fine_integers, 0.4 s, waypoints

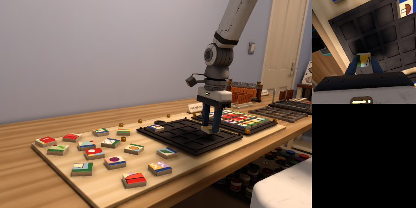R 492 -91 62, 1 0 -100, 99 -15 1, 41. Base. Camera -15 506 292, 79 -58 -21, -58 -81 6
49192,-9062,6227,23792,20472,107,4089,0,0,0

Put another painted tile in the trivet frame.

48353,-10921,5759,20705,23527,22,3188,1,0,0
